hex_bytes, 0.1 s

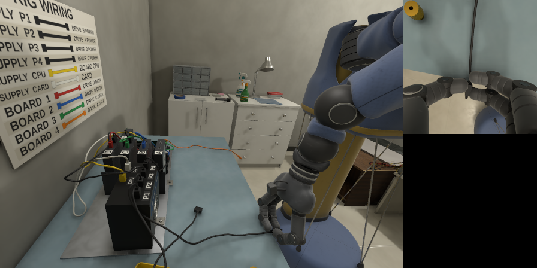R 226 430 340, -19 98 -9, -23 4 97, 0, tips 0 -14 158, 15 8 160, -15 10 160. Base. Camera 1231, 3 41 91, 100 -7 0

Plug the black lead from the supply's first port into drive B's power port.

800800800800800800FFF800800800800800800800800800800800800
